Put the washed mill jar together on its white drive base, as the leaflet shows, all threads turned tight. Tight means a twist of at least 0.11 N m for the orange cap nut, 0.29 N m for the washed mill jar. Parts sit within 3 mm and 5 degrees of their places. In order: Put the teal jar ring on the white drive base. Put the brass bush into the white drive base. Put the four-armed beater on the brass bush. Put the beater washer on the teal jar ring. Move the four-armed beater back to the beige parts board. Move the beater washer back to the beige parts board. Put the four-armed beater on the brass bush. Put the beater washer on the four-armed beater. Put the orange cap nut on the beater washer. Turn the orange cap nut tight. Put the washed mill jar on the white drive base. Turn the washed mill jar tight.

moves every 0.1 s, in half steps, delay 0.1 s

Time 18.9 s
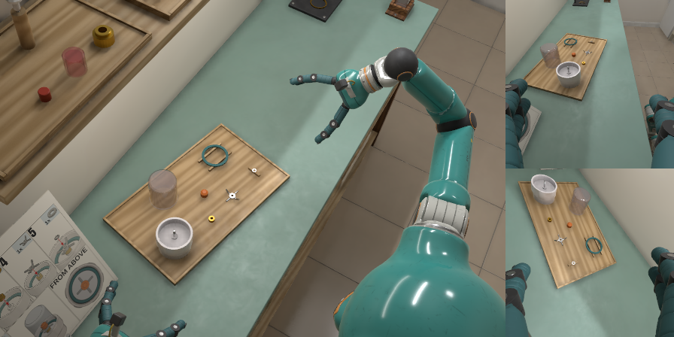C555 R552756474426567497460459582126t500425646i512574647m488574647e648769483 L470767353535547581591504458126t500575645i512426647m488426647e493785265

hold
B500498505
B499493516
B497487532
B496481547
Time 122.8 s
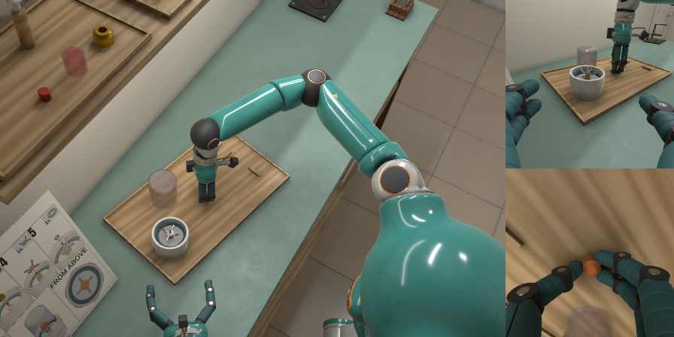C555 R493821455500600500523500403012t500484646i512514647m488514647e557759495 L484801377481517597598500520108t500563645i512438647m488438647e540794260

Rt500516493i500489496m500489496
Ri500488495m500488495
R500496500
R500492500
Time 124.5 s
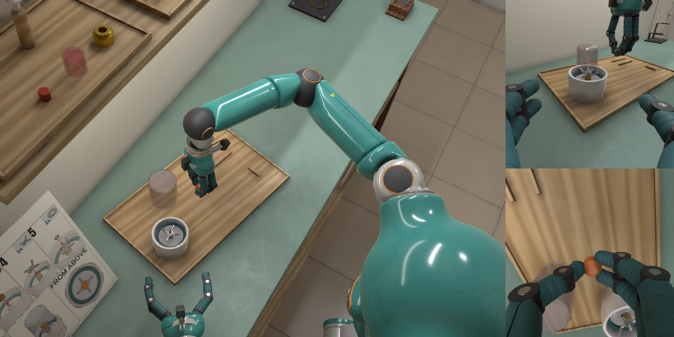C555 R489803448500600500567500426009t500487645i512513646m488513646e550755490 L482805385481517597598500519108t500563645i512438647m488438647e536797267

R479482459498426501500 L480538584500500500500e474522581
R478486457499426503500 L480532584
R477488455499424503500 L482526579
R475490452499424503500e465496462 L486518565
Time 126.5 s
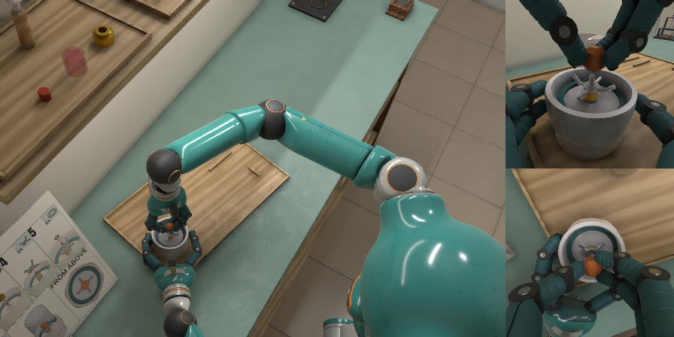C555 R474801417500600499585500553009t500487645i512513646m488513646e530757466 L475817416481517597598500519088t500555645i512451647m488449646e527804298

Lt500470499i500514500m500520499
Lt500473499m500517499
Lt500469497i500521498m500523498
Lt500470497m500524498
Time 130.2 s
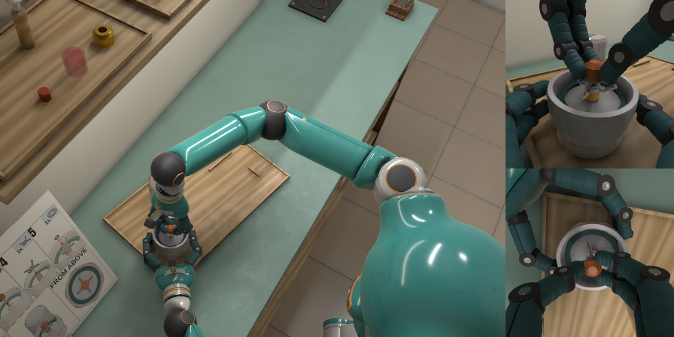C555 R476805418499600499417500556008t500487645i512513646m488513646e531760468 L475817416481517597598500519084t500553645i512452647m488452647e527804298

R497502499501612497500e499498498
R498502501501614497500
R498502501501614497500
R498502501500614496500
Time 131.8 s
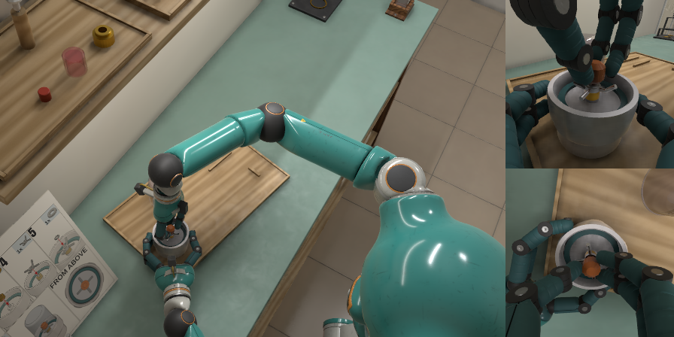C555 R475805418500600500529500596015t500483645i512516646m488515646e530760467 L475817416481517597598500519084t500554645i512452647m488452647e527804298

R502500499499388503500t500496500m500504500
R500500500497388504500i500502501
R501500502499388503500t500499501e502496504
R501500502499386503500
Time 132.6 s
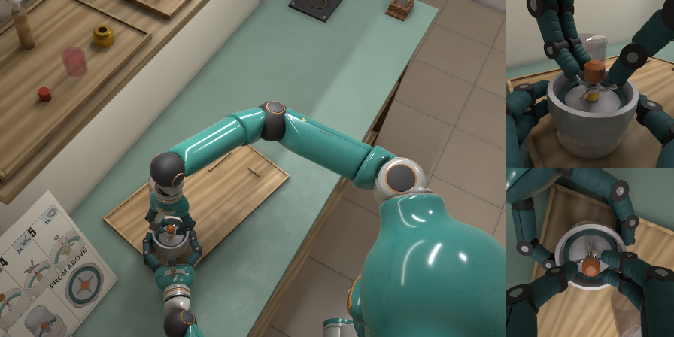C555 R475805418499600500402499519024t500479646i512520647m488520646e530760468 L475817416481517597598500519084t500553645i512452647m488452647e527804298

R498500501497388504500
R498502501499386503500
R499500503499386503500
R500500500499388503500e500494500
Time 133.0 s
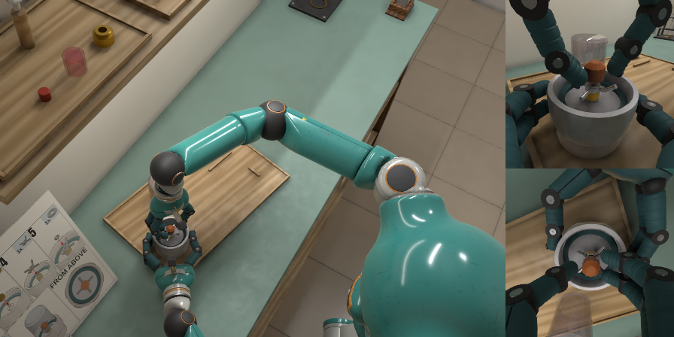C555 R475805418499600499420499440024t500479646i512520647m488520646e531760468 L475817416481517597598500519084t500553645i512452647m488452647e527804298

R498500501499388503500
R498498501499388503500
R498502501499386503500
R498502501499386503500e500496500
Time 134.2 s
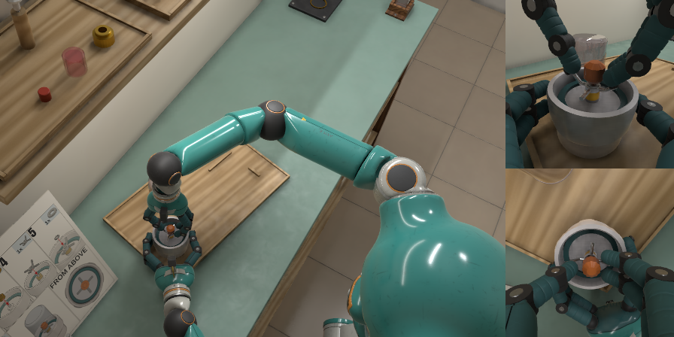C555 R474805418501600499600499500024t500479646i512520647m488520646e530759467 L475817416481517597598500519084t500553645i512452647m488452647e527804298

R502500499499396503500
R500500500498432501500
hold
R500500500500496500500
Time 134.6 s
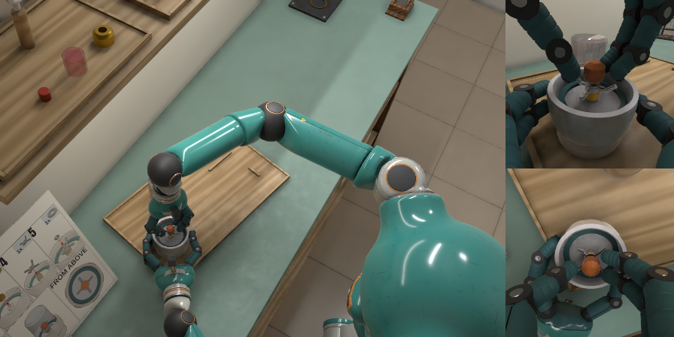C555 R475804418500600500582500557024t500479646i512520647m488520646e530759467 L475817416481517597598500519084t500553645i512452647m488452647e527804298

hold
Rt500504500i500495500m500497500
R500500500500502500500t500505500m500496500
R498500501500504500500t500505500i500494500e500494500
R498500501500506500500t500505500i500494500m500496501e501492502
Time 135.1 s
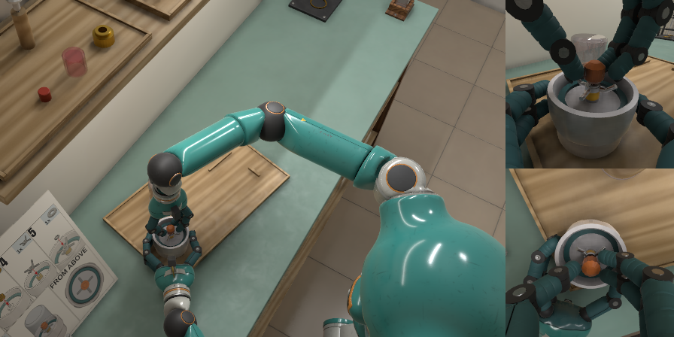C555 R475804418500600500582500557017t500482646i512516647m488517646e530759467 L475817416481517597598500519084t500553645i512452647m488452647e527804298

R498500501500506500500t500505500i500494500m500496501
R500500500500508500500t500501500i500494500m500495500
R500500500500518500500t500502499i500498499m500498499
R500502500502554499500t500509496i500493497m500494497
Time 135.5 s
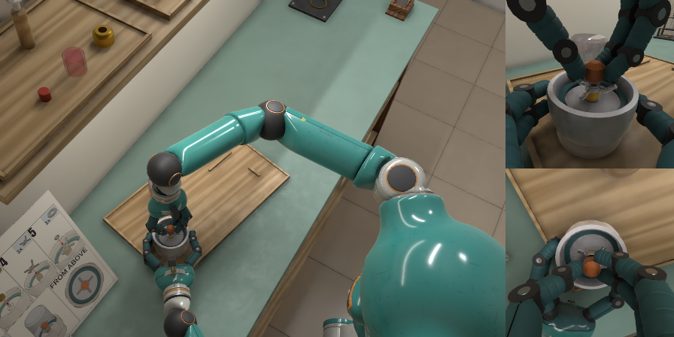C555 R474804418500600500586500552012t500484646i512512648m488515647e530758467 L475817416481517597598500519084t500553645i512452647m488452647e527804298

R500502500501590497500t500517492i500488494m500489495
R500500500501608497500t500520490i500485493m500485494
R501500502501612497500t500517492i500487494m500487495
R501498502501614497500t500518491i500487494m500485494e501496502
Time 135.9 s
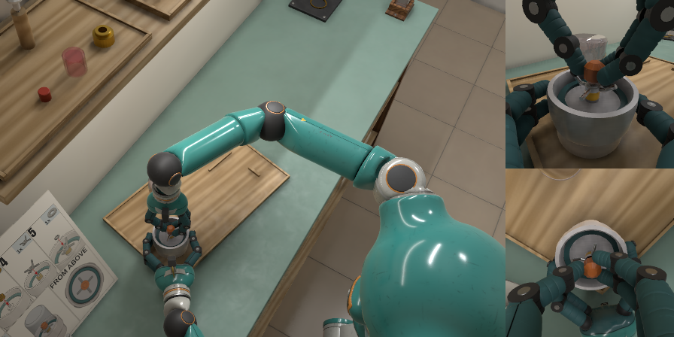C555 R474805418500600500599500489008t500487645i512511646m488514646e530759467 L475817416481517597598500519084t500554645i512452647m488452647e527804297

R501498502503614496500t500518492
R500498500503614496500
R500500500501612497500
R501500502501612497500e502498504
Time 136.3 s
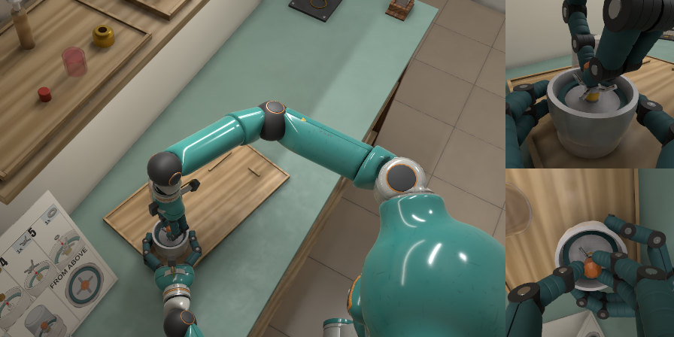C555 R475805418501600500558499419008t500487645i512511646m488514646e530759467 L475817416481517597598500519084t500553645i512452647m488452647e527804298

R501500502503612496500
R500498500503612496500
R502498499501612497500
R502500499502612499500 L501500502500500500500
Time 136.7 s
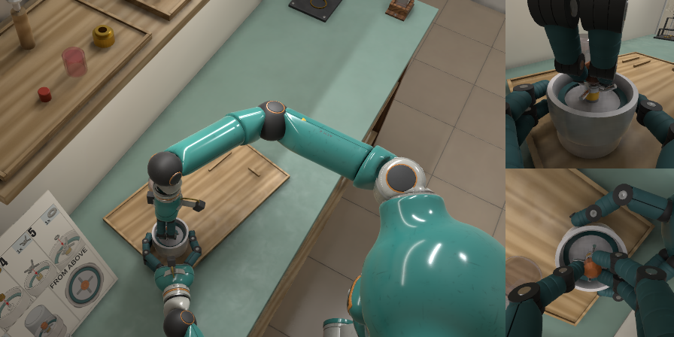C555 R475805418501600500480500402008t500487645i512511646m488514646e530759467 L475817416481517597598500519084t500553645i512452647m488452647e527804298

R500500500503614496500e500494500
R500498500503612496500
R500498500501612497500
R502498499501612497500 L502502499
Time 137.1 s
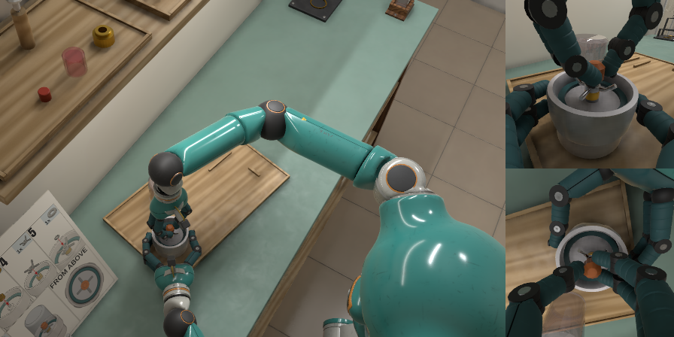C555 R475805418501600500414501448008t500487645i512511646m488514646e530759468 L475817416481517597598500519084t500553645i512452647m488452647e527804298

R501500497501612497500
R499500498503612496500
R499498498503612496500e499496498
R499498498503614496500
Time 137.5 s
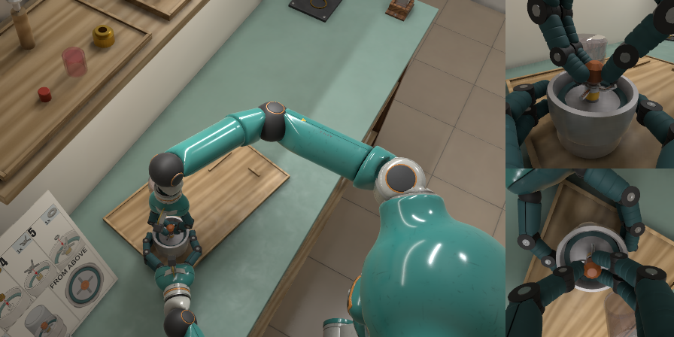C555 R475805418501600499404501528008t500487645i512510646m488514646e530760467 L475817416481517597598500519084t500553645i512452647m488452647e527804298

R500498500502614499500
R498500501501612497500
R498498501501612497500
R497500499503614496500e498494496
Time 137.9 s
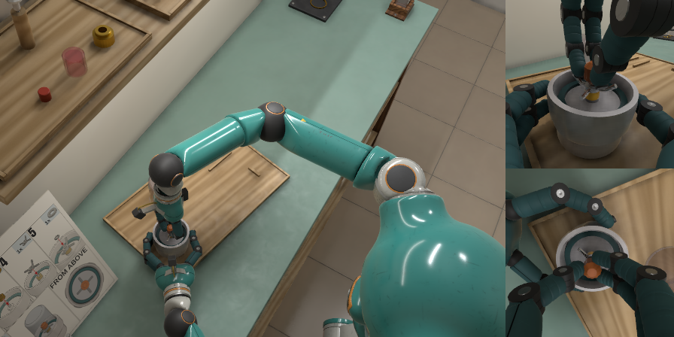C555 R475805418500600499456501590008t500487645i512510646m488514646e530760467 L475817416481517597598500519084t500553645i512452647m488452647e527804298

R499500498503612496500
R498498501501612497500
R498500501501606497500
R500498500502568499500
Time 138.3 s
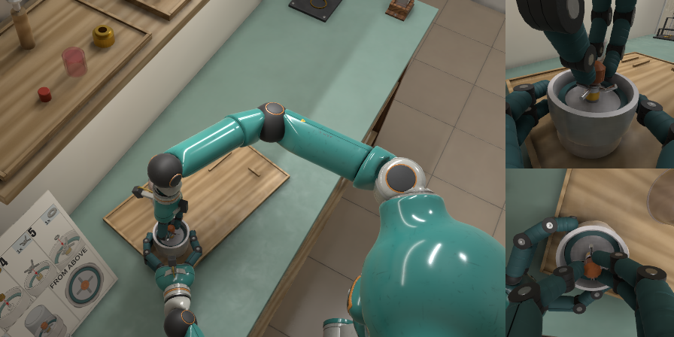C555 R475805418500600500536500593008t500487645i512510646m488514646e530760467 L475817416481517597598500519084t500554645i512452647m488452647e527804298

hold
R500498500500504500500
hold
Rt500514494i500491496m500488495
R500498500500498500500t500505498i500497499m500496499
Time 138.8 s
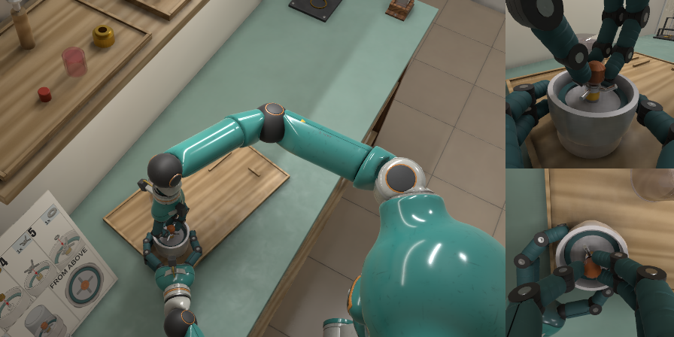C555 R474805418500600500554500584008t500487645i512510646m488514646e530761467 L475817416481517597598500519084t500554645i512452647m488452647e527804298

R500496500500496500500t500499500i500501500m500501500
R500496500500492500500t500498500i500502500m500502500
R500498500498484501500t500497500i500503500m500503500
R500500500498448501500t500497500i500504500m500504500
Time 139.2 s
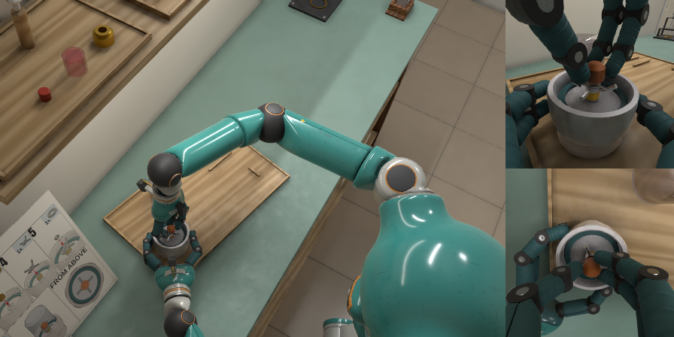C555 R474804418500600500550500587013t500484646i512513647m488516647e530760467 L475817416481517597598500519084t500554645i512452647m488452647e527804298

R502500499499410503500t500495500i500507500m500505500
R502500499499392503500m500502500e501494502
R501500502499388503500t500498500i500504500m500501500
R501500502499386503500
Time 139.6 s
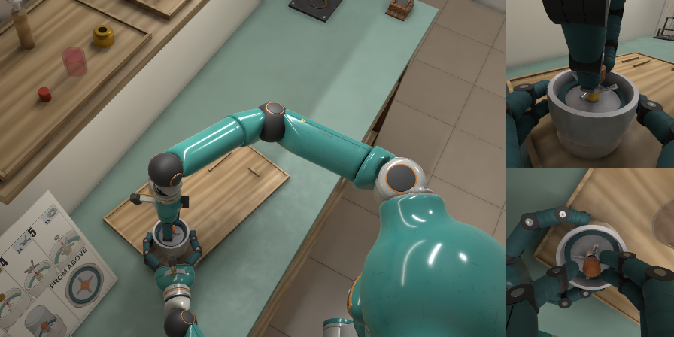C555 R475804418500600500478500598023t500479646i512520647m488520647e530760467 L475817416481517597598500519084t500554645i512452647m488452647e527804298

R501502502499386503500
R501502502496386502500e501496502
R501500502496388502500
R501498502499388503500
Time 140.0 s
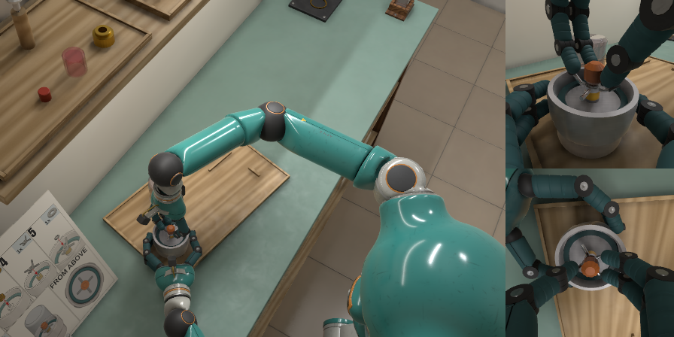C555 R475804418501600499418501557024t500479646i512520647m488520647e530760467 L475817416481517597598500519084t500554645i512452647m488452647e527804298

R500502500499388503500
R498500501497386504500e501498502
R499500503497386504500
R499500503499388503500
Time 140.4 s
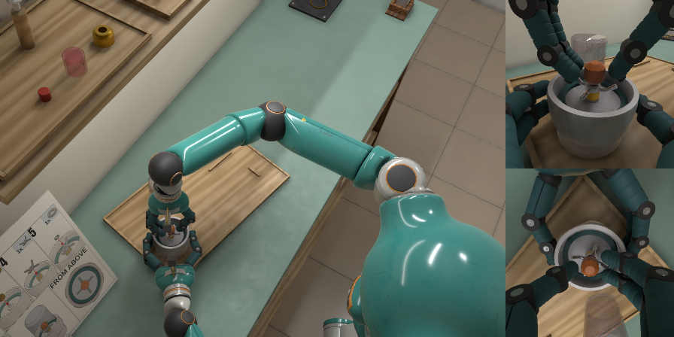C555 R475804418500600499402500478024t500479646i512520647m488520647e530760467 L475817416481517597598500519084t500554645i512452647m488452647e527804298

R500502500499388503500e500496500
R497500499499386503500
R498500501499386503500
R498500501497386504500
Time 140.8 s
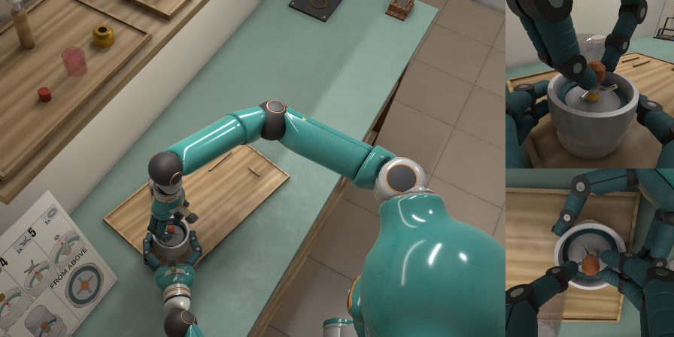C555 R475804418500600500450500413024t500479646i512520647m488520647e530759468 L475817416481517597598500519084t500554645i512452647m488452647e527804298

R498500501497386504500e501496502
R498500501499388503500
R497500499499388503500
R497500499499386503500
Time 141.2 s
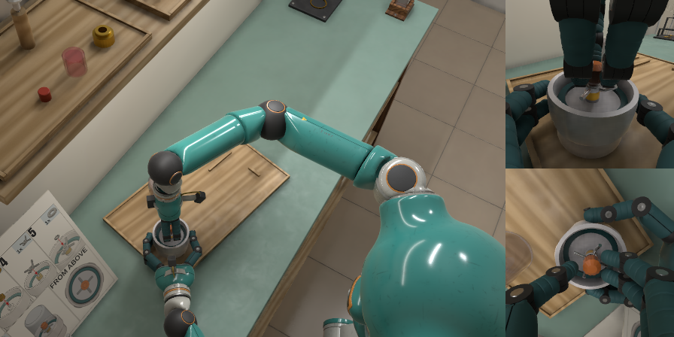C555 R475804419500600500531500405024t500479646i512520647m488520647e530759467 L475817416481517597598500519084t500554645i512452647m488452647e527804298

R499500498499388503500e499496498
R499502498499386503500
R499500498497386504500
R499500498497386504500
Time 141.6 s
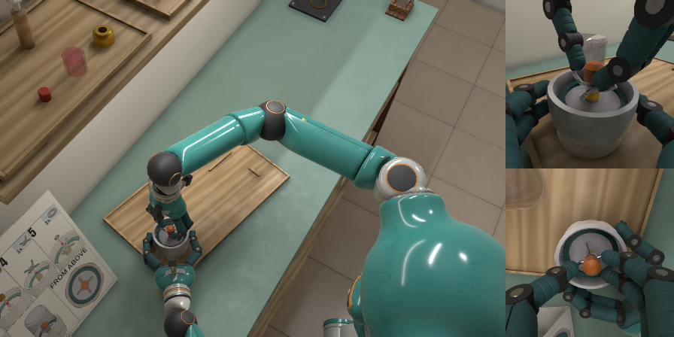C555 R474805418500600500591500460024t500479646i512520647m488520647e530759467 L475817416481517597598500519084t500554645i512452647m488452647e527804298

R500500500499388503500e500494500
R500502500499388503500
R499500498499396503500
R499500498498432501500
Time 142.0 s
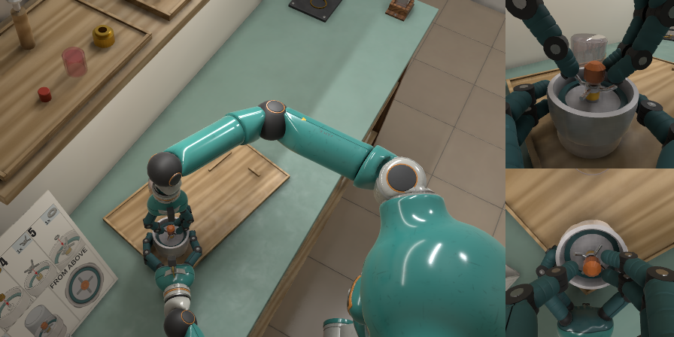C555 R474805418500600500592500540024t500479646i512520647m488520647e530758467 L475817416481517597598500519084t500554645i512452647m488452647e527804298

hold
R500500500500496500500
hold
Rt500504500i500496500m500495500
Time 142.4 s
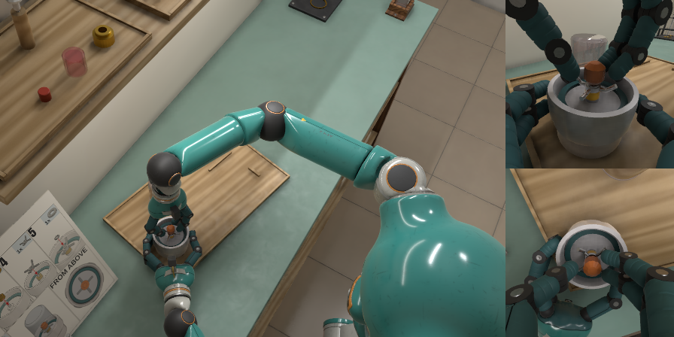C555 R474805418500600500582500557024t500479646i512520647m488520647e530759467 L475817416481517597598500519084t500554645i512452647m488452647e527804298

R500500500500502500500t500505500i500495500
R500500500500504500500t500505500i500495500m500494500
R501500502500506500500t500505500i500495500m500494500
R501502502500506500500t500505500i500495500m500494500
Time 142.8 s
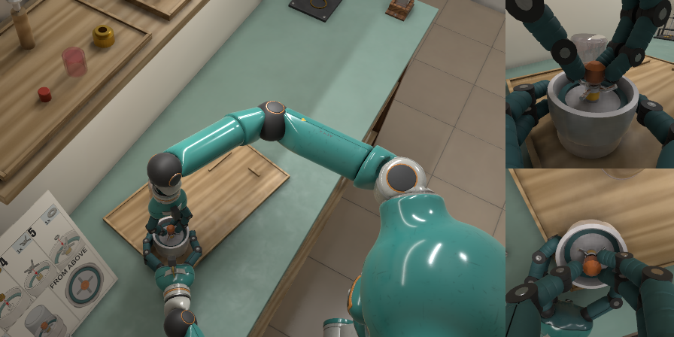C555 R474804418500600500583500556014t500484646i512516647m488515647e530759467 L475817416481517597598500519084t500554645i512452647m488452647e527804298

R500502500500508500500t500501500i500495500m500499500
R498502501500518500500t500505498i500497499m500496498
R498502501502554499500t500512495i500492497m500490496
R499502503501592497500t500518491i500488494m500485493e501496502
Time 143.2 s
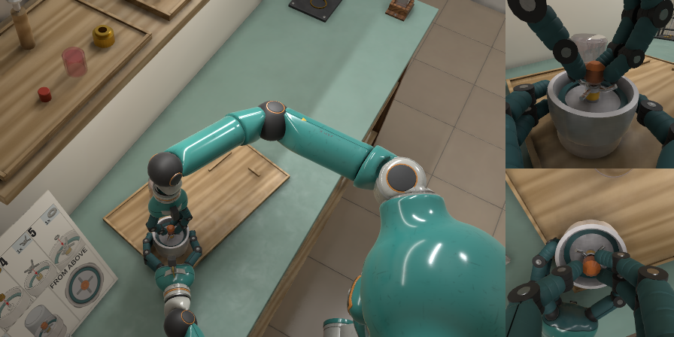C555 R475805418500600500589500545011t500485646i512513647m488514647e530759467 L475817416481517597598500519084t500554645i512452647m488452647e527804298

R499502503501608497500t500514494i500491496m500488495
R499500503503612496500t500514494i500490496
R501500502503612496500t500516493i500489496m500487495
R501500502501612497500t500518492i500487495m500485494
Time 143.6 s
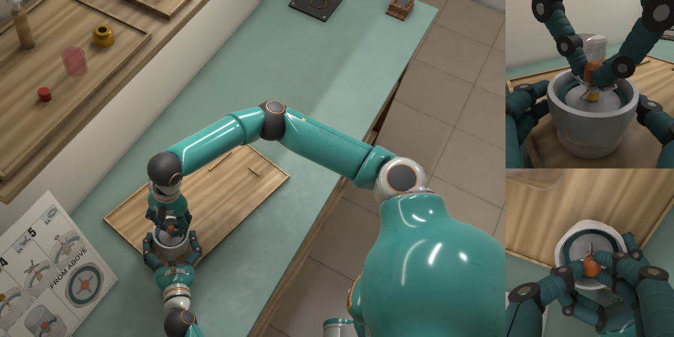C555 R474805418501600500595499468009t500486645i512512646m488513647e530759467 L475817416481517597598500519084t500554645i512452647m488452647e527804298

R501500502501612497500t500518491i500486494e502498504
R501500502503612496500
R503500501503614496500
R503500501501612497500
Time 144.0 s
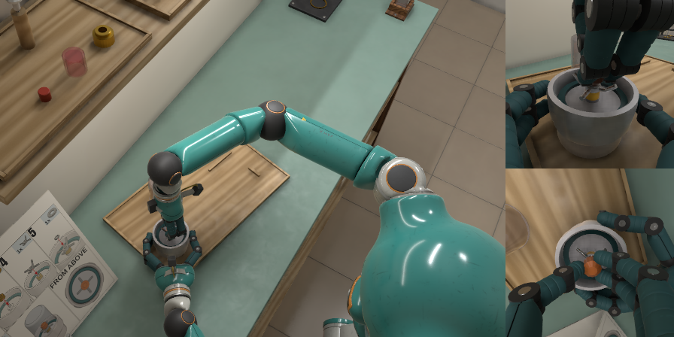C555 R475805419501600500541500409008t500487645i512512646m488513647e530759467 L475817416481517597598500519084t500554645i512452647m488452647e527804298

R503500501501612497500e502498504
R502500499503614496500
R502500499503614496500
R502500499501612497500
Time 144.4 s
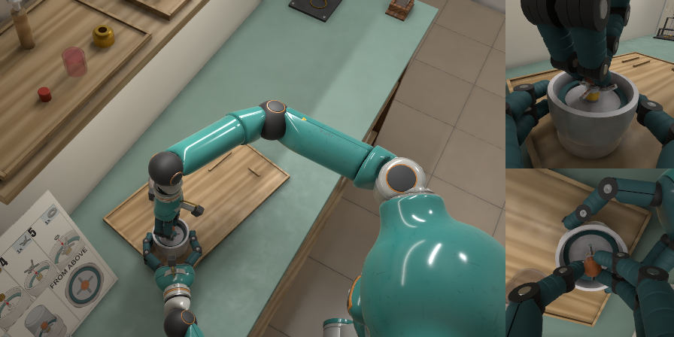C555 R475805419501600500451500413008t500487645i512512646m488513647e531760468 L475817416481517597598500519084t500554645i512452647m488452647e527804298

R502500499501612497500e501498502
R500500500501612497500
R499500498503614496500
R499500498503614496500
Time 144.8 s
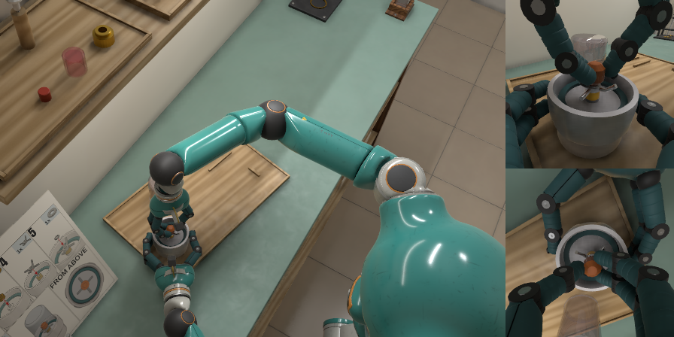C555 R476805418500600499406500467008t500487645i512512646m488513647e531759468 L475817416481517597598500519084t500554645i512452647m488452647e527804298

R499500498501614497500
R499500498501612497500e501496502
R499500498501612497500
R497500499503612496500
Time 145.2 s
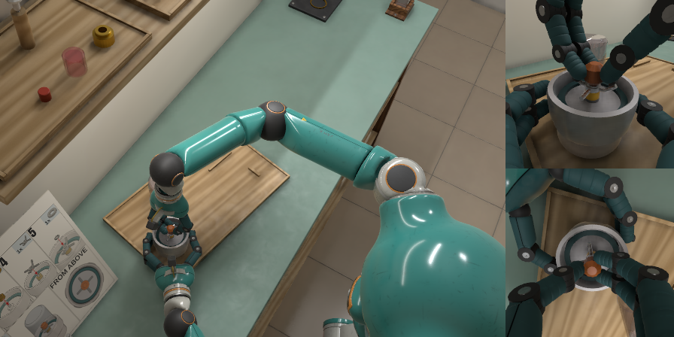C555 R475805418500600499418500557008t500487645i512512646m488513647e531760468 L475817416481517597598500519084t500554645i512452647m488452647e527804298

R498500501503612496500
R498500501501612497500
R498500501501614497500e500498500
R498500501501614497500
